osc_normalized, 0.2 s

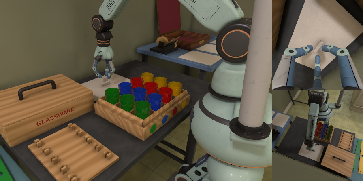R 538 -73 69, -1 0 -100, 98 -19 -1, 30, tips 0 -24 146, 19 11 146, -19 11 146. Base. Camera -27 707 482, 40 -79 -46, -89 -46 3

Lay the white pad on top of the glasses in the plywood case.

[0.047, -0.054, -0.072, -0.003, 0.004, -0.050, 0.51, 0.000, 0.000, 0.000, 0.000, 0.000, 0.000, 0.000, 0.000, 0.000, 0.000, 0.000, 0.000]
